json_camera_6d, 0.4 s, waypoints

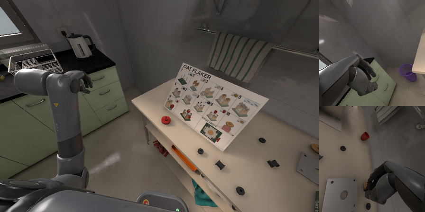R 690 175 399, 34 68 65, 4 -70 72, 23, tips 17 25 123, 25 64 125, 6 64 124, -14 43 56. L -345 -86 536, -5 40 92, 9 91 -39, 14, tips 16 -31 123, 25 -62 124, 6 -62 124, -13 -40 66. Base. Camera 557, 0 -68 -73
{"right": {"position": [0.690, 0.175, 0.399], "rotation": [-0.940, 0.218, 0.262, 0.039, -0.695, 0.718], "gripper": 0.023, "thumb": [0.017, 0.025, 0.123], "index": [0.025, 0.064, 0.125], "middle": [0.006, 0.064, 0.124], "ring": [-0.014, 0.043, 0.056]}, "left": {"position": [-0.345, -0.086, 0.536], "rotation": [0.995, -0.065, 0.081, 0.092, 0.915, -0.394], "gripper": 0.014, "thumb": [0.016, -0.031, 0.123], "index": [0.025, -0.062, 0.124], "middle": [0.006, -0.062, 0.124], "ring": [-0.013, -0.040, 0.066]}, "base": [0.000, 0.000, 0.000]}

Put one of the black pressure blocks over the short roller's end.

{"right": {"position": [0.670, 0.212, 0.316], "rotation": [-0.870, 0.044, 0.491, 0.310, -0.726, 0.614], "gripper": 0.008, "thumb": [0.022, 0.061, 0.110], "index": [0.023, 0.045, 0.118], "middle": [0.006, 0.048, 0.117], "ring": [-0.013, 0.042, 0.056]}, "left": {"position": [-0.345, -0.086, 0.536], "rotation": [0.995, -0.065, 0.080, 0.092, 0.915, -0.393], "gripper": 0.014, "thumb": [0.016, -0.031, 0.123], "index": [0.025, -0.062, 0.124], "middle": [0.006, -0.062, 0.124], "ring": [-0.013, -0.040, 0.066]}, "base": [0.000, 0.000, 0.000]}
